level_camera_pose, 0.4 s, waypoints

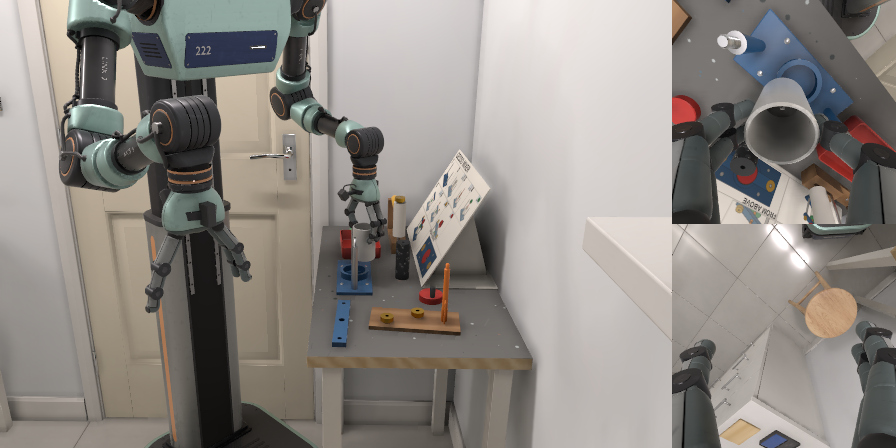R -198 379 790, 0 100 0, 71 0 71, 126, tips 0 -75 146, 12 74 147, -12 74 147. L 69 541 1429, 0 100 0, -63 0 78, 50, tips 0 33 145, 12 -34 146, -12 -34 146. Base. Camera 672, 0 34 94, 100 0 0
R450595448500600500571500571126t500500500i500500500m500500500 L517635607500600500437500578050t500500500i500500500m500500500 B500500500

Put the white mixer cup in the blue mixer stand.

R450595447 L511638611500600500437500578035t500483496i500513498m500514498
